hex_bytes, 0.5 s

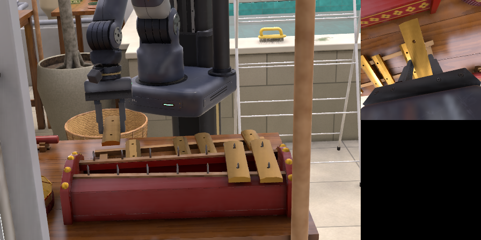R -190 489 1336, 2 99 -17, -100 0 -7, 41. Base. Camera 585, -2 34 94, 100 5 0

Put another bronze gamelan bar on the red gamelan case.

BF249A6FA7E77F8841CD9800800800
